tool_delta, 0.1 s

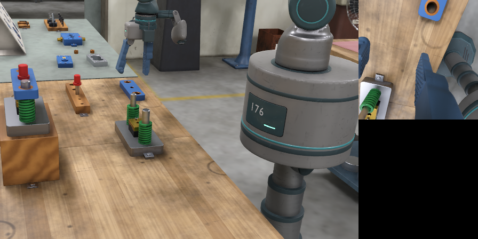R -81 437 1442, 1 100 -1, 94 0 35, 67. Base. Camera 561, 3 38 92, 100 -7 0

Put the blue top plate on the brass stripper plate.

R557512515500501500500 B500500500
